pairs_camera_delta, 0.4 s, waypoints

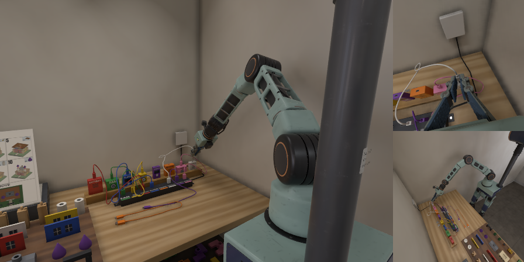R -11 119 1227, -37 56 74, 84 -13 52, 10. Camera 518, 0 -98 -22

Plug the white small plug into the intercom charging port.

position x=-4 y=+5 z=+3 rotation rx=-0.1 ry=-0.2 rz=+0.0 grip=-10
